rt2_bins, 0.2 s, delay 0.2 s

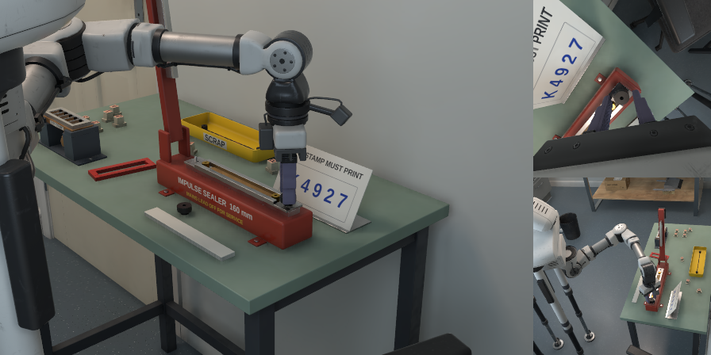R 657 -240 89, -1 -1 -100, -89 -45 1, 36. Base. Camera -391 -657 609, 84 36 -40, 39 -92 -1

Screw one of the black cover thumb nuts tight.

0 128 128 128 128 128 128 171 128 128 128
